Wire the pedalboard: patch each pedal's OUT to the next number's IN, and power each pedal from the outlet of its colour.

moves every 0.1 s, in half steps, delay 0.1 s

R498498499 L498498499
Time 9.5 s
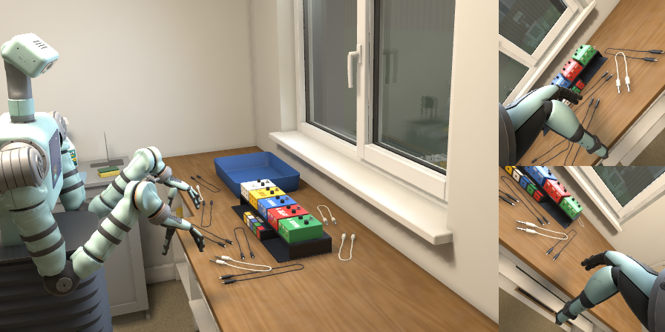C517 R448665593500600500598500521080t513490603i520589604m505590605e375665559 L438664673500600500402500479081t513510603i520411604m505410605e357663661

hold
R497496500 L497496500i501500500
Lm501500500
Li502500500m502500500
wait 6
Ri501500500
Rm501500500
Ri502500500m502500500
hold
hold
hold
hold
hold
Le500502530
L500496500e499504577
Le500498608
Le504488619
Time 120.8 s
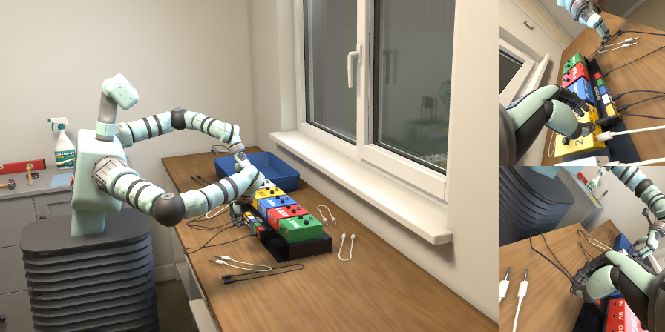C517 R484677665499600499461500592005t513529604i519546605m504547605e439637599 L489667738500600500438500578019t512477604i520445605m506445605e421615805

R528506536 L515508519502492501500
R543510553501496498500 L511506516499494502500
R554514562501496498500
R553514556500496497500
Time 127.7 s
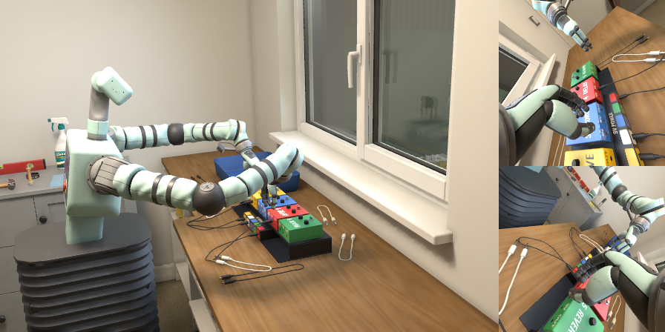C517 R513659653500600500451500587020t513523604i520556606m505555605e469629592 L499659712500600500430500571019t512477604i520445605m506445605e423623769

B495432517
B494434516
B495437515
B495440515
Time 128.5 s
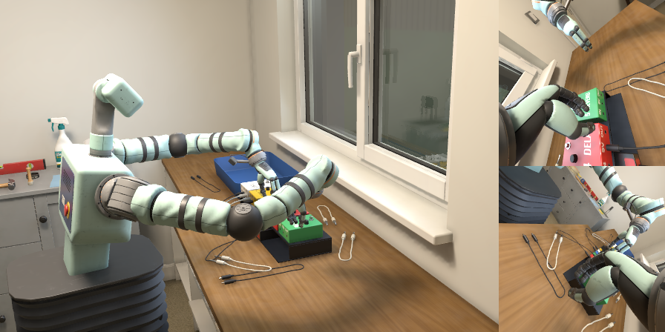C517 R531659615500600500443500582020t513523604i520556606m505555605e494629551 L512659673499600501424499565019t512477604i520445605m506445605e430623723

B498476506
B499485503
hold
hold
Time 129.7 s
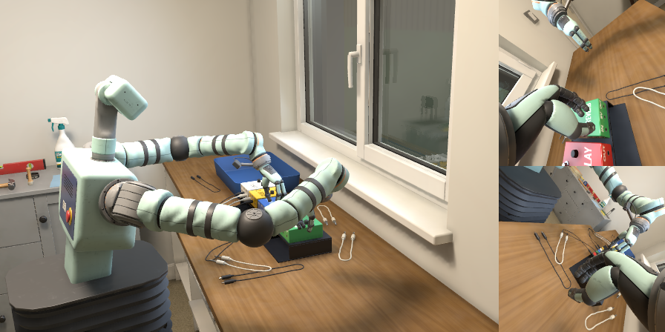C517 R535659608500600500442500581020t513523604i520556606m505555605e499629543 L515659665500600500422499563019t512477604i520445605m506445605e433623714

L479500489500472500500
L468502483500458500500
L460506479500448500500
L457508477498442499500
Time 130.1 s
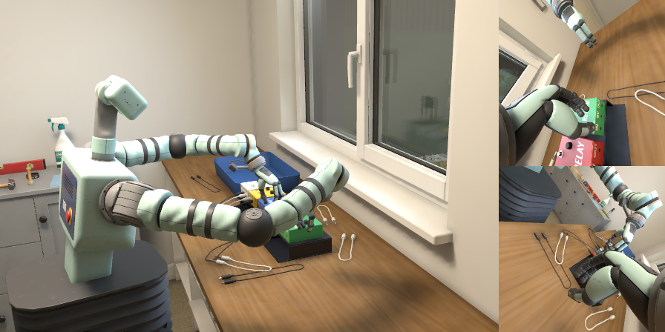C517 R535659608500600500442500581020t513523604i520556606m505555605e499629543 L511660663499600501411499546019t512477604i520445605m506445605e430621717

L458506475498440499500
L457508474500440500500
L457508474500440500500
L458506475499440502500
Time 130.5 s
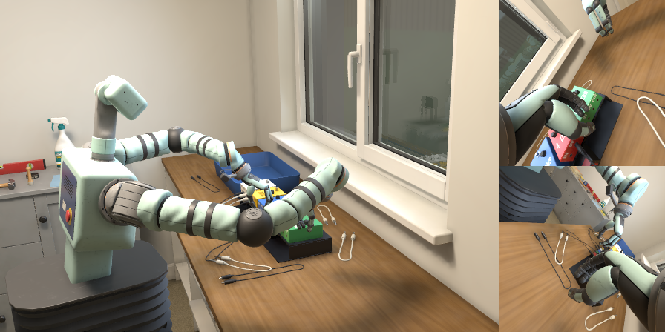C517 R535659608500600500442500581020t513523604i520556606m505555605e499629543 L501662657500600501400500498019t512477604i520445605m506445605e432614715

L458506475499440502500
L457508474500440500500
L457508474500440500500
L458506475500440500500
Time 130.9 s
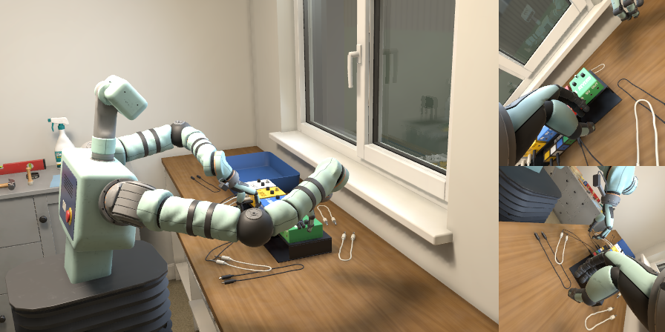C517 R535659608500600500442500581020t513523604i520556606m505555605e499629543 L492665652500600500411500455019t512477604i520445605m506445605e438606705

L458506475499440502500
L458508475499442502500
L458508475499446502500e509410401
L466504482500456500500e491386384
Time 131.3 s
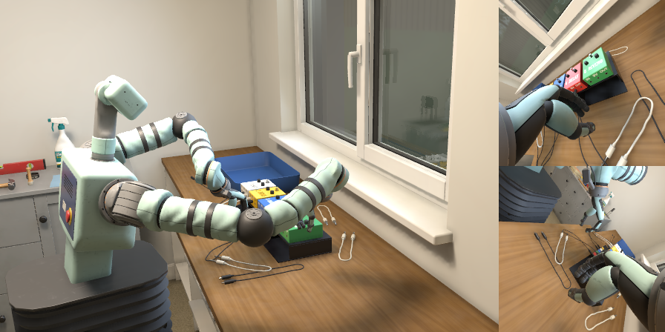C517 R535659608500600500442500581020t513523604i520556606m505555605e499629543 L484667647500600500435500424019t512477604i520445605m506445605e441598694

L479498489500468500500e481410400
L489496494499484502500e489460446
hold
hold
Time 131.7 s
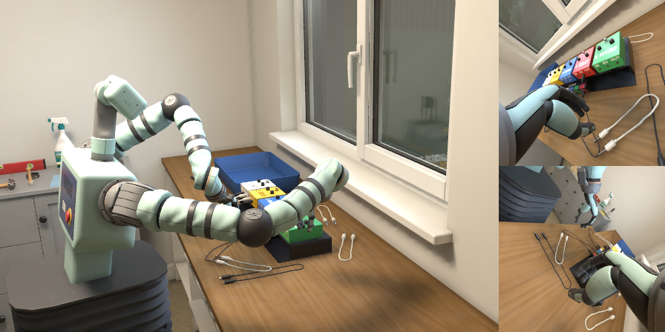C517 R535659608500600500442500581020t513523604i520556606m505555605e499629543 L480668644500600500455501411019t512477604i520445605m506445605e439579674

L498498503500500500500
hold
hold
hold
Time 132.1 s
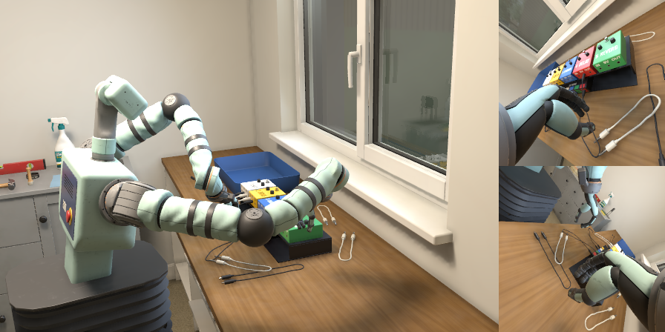C517 R535659608500600500442500581020t513523604i520556606m505555605e499629543 L480668644500600500455500411019t512477604i520445605m506445605e439579674

L497496500
R496496502 L497496500
hold
hold
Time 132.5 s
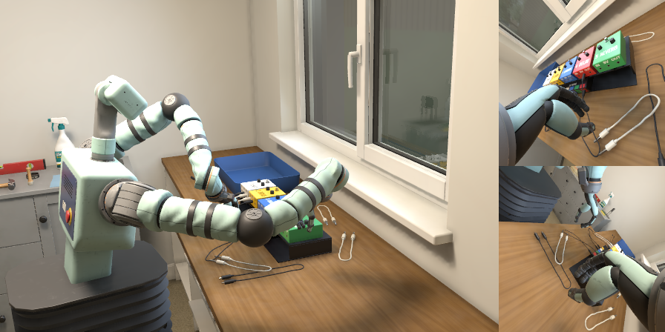C517 R535659608500600500442500581020t513523604i520556606m505555605e499629543 L480668644500600500455500411019t512477604i520445605m506445605e439579674

hold
L498520499
L500542497e515526481
L501540498498502499500e511520479
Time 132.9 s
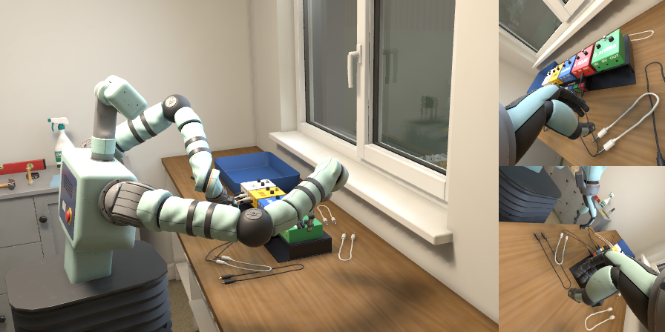C517 R535659608500600500442500581020t513523604i520556606m505555605e499629543 L480671644500600500455500411019t512477604i520445605m506445605e440580673

Le506510489
L497500500
hold
L497498500
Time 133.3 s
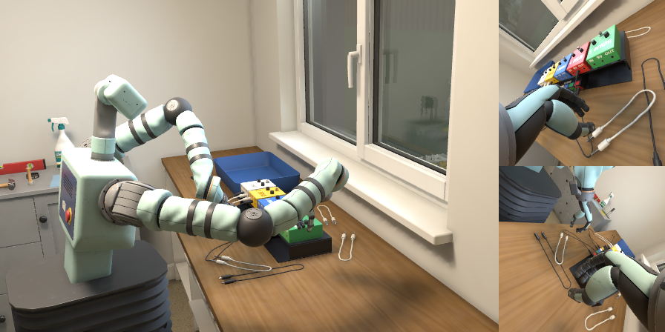C517 R535659608500600500442500581020t513523604i520556606m505555605e499629543 L480675643500600500454500411019t512477604i520445605m506445605e441582670

hold
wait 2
L493494525500498500500
L487492553
L483490578500496500500
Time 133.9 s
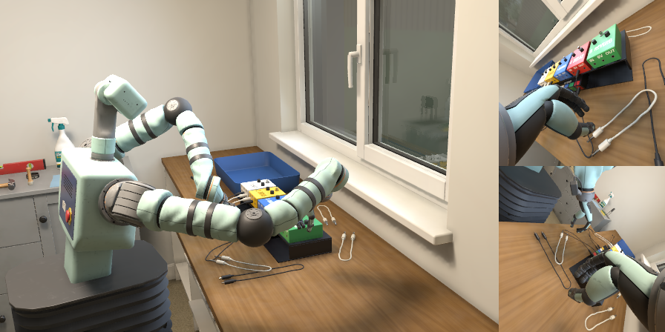C517 R535659608500600500442500581020t513523604i520556606m505555605e499629543 L480675645500600500455500411019t512477604i520445605m506445605e440581672

L481488594500494500500
L480486601500494500500
L479486603502494501500
L479488603502494501500
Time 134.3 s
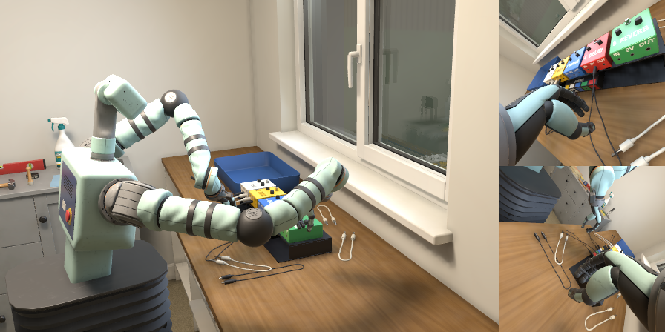C517 R535659608500600500442500581020t513523604i520556606m505555605e499629543 L476673664500600499458499409019t512477604i520445605m506445605e435577687

L479488603501494498500e459502582
L478488604503494500500
L478488604502494501500
L479486603500494500500
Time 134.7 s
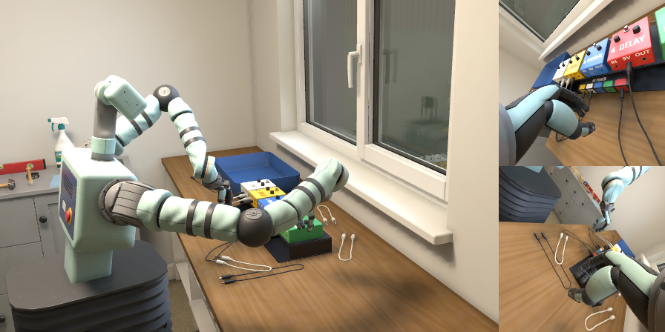C517 R535659608500600500442500581020t513523604i520556606m505555605e499629543 L472671687500600500462500408019t512477604i520445605m506445605e426576705

L479488603501494498500
L480488601503494500500
L480488601502494501500e436528567
L480488598500494500500e434532563
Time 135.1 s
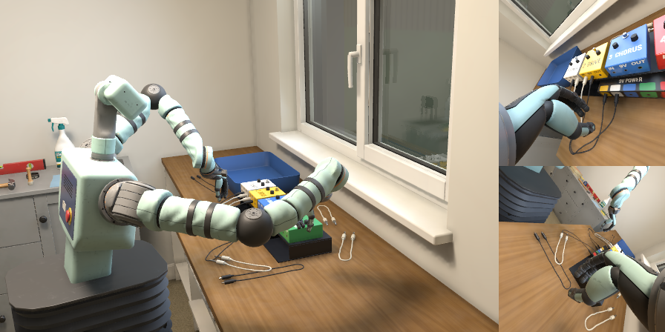C517 R535659608500600500442500581020t513523604i520556606m505555605e499629543 L468669710500600500466500406019t512477604i520445605m506445605e412577719

L479488593501494498500e439530549
L484490573503496500500e453530537
L489492550502496501500e472524524
L496494525e490512510
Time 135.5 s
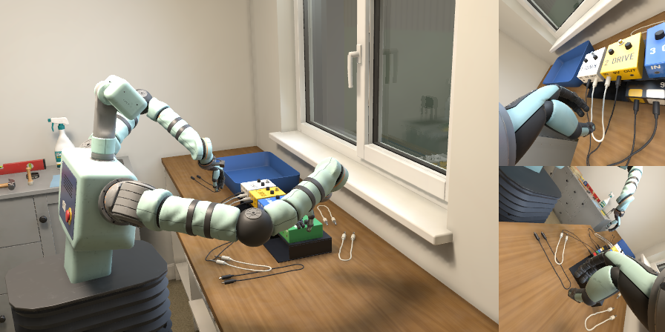C517 R535659608500600500442500581020t513523604i520556606m505555605e499629543 L464667729500600500469500405019t512477604i520445605m506445605e398583731

L496496505e502504501
hold
L498496499
hold
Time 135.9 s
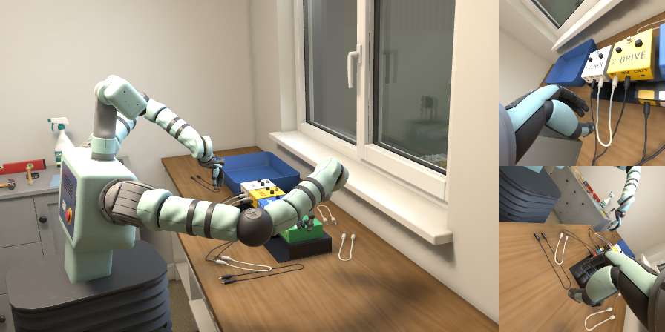C517 R535659608500600500442500581020t513523604i520556606m505555605e499629543 L463666733500600500471500404019t512477604i520445605m506445605e396584732

B497494498
B493485494
B488474491
B483465488
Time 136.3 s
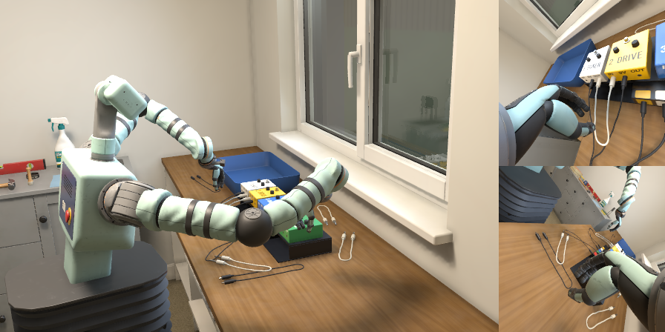C517 R535659605500600499442501582020t513523604i520556606m505555605e498629538 L465667730500600500470500405019t512477604i520445605m506445605e397584729

B478456484
B475450482
B473445481
B472443480
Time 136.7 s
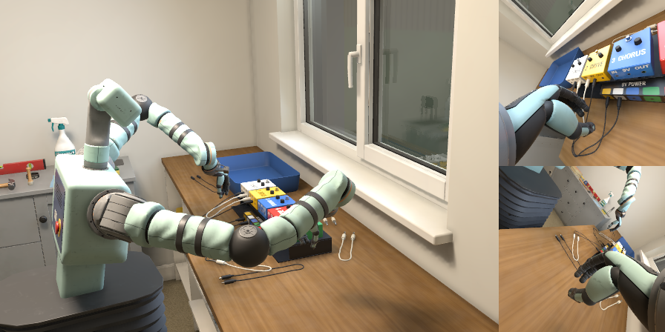C517 R535659576500600500446500584020t513523604i520556606m505555605e495629512 L471666704500600500466500406019t512477604i520445605m506445605e403584708

B471443479
B472445479
B474448481
B477454484
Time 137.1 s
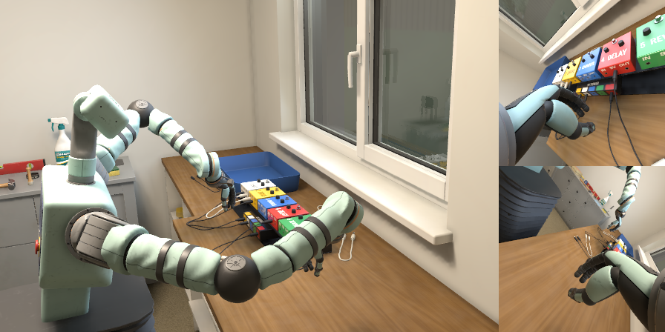C517 R533659538500600500451500587020t513523604i520556606m505555605e490629478 L477666670500600501460500408019t512477604i520445605m506445605e409584678

B481461486
B485470489
B490481493
B496492497
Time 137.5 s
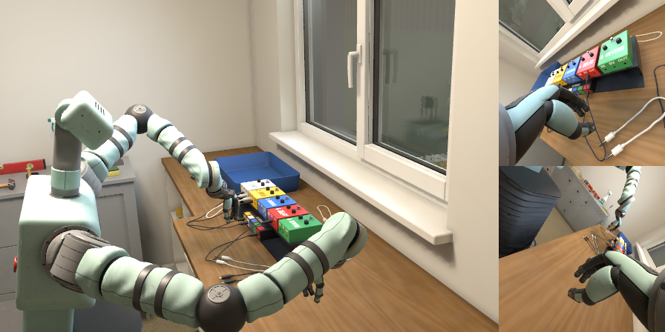C517 R531659512500600500455500589020t513523604i520556606m505555605e485629454 L480666646500600501456501410019t512477604i520445605m506445605e413585657

L497500508498500499500
hold
hold
hold
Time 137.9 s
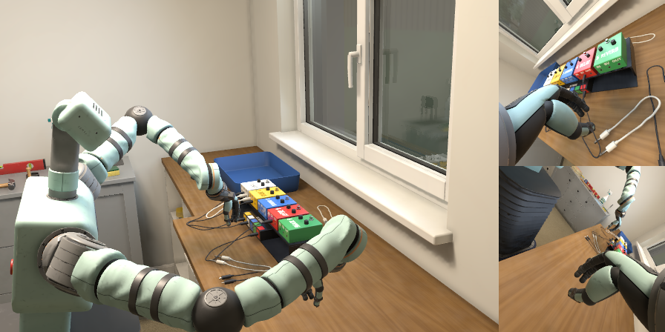C517 R530659510500600500456500590020t513523604i520556606m505555605e484629451 L480667644500600500455500411019t512477604i520445605m506445605e413585655

hold
hold
hold
hold
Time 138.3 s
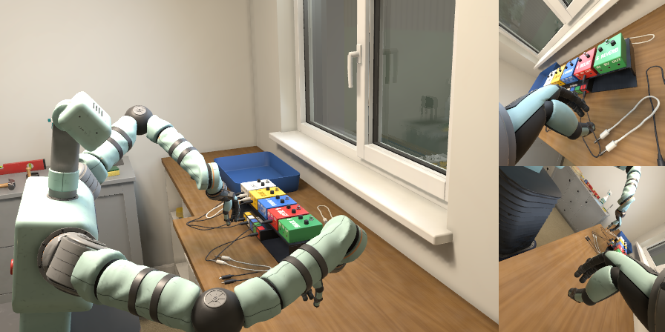C517 R530659509500600500456500590020t513523604i520556606m505555605e484629451 L480666644500600500455500411019t512477604i520445605m506445605e413584655

L498522499
L500548497500502500500
L501568496500504500500
L502578497
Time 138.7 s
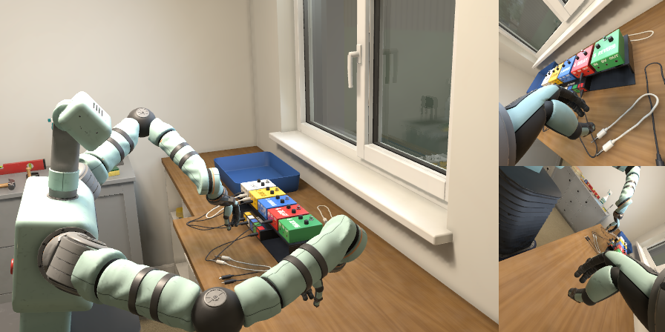C517 R530659509500600500456500590020t513523604i520556606m505555605e484629451 L480672643500600500455500411019t512477604i520445605m506445605e415587655

L501568496498502499500
L500548497498502499500
L498522499500502500500
hold
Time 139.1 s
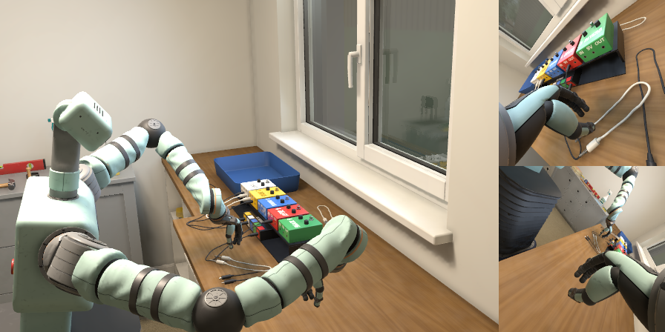C517 R530659509500600500456500590020t513523604i520556606m505555605e484629451 L481687643500600500453500412019t512477604i520445605m506445605e422596654

hold
hold
hold
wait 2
L500498500
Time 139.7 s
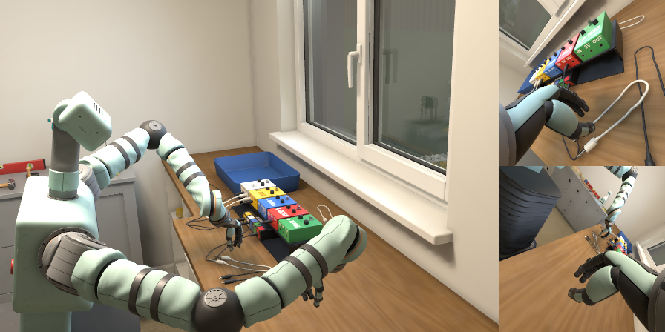C517 R530659509500600500456500590020t513523604i520556606m505555605e484629451 L481688643500600500453500412019t512477604i520445605m506445605e422596654

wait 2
L497496500
hold
L489504501
L475516503e490518513
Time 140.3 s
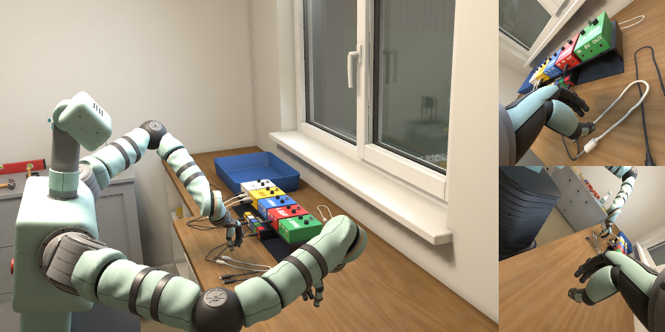C517 R530659509500600500456500590020t513523604i520556606m505555605e484629451 L481688643500600500453500412019t512477604i520445605m506445605e422596655

L461530505500498500500e484532521
L451542508e485536519
L460544507e485542519
L479538501e497542510
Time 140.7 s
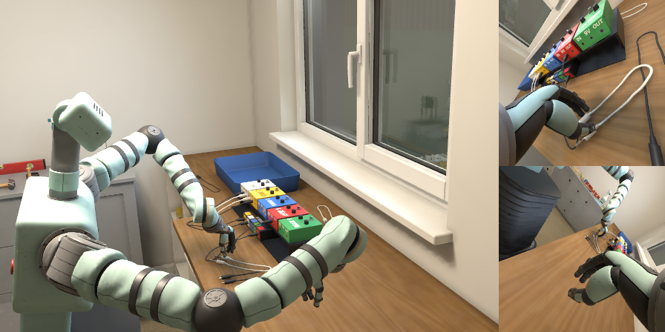C517 R530659509500600500456500590020t513523604i520556606m505555605e484629451 L473695644500600500454500411019t512477604i520445605m506445605e418604659

L490530497
L495520494
L495510494
hold
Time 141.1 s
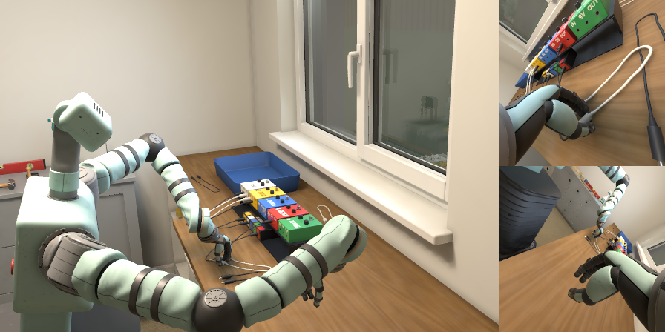C517 R530659509500600500456500590020t513523604i520556606m505555605e484629451 L471702643500600500454500411019t512477604i520445605m506445605e419608659

hold
hold
hold
hold
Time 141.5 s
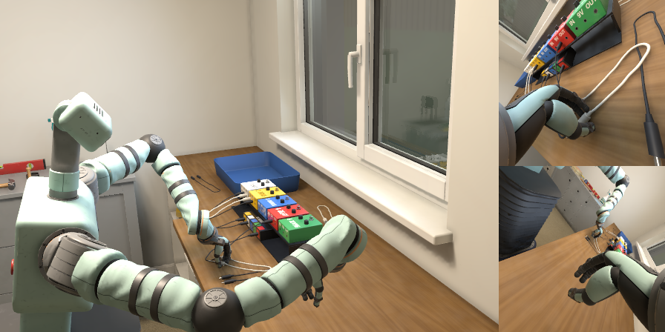C517 R530659509500600500456500590020t513523604i520556606m505555605e484629451 L471702643500600500454500411019t512477604i520445605m506445605e419608659

hold
hold
Lt500496500i500504500m500504500
hold
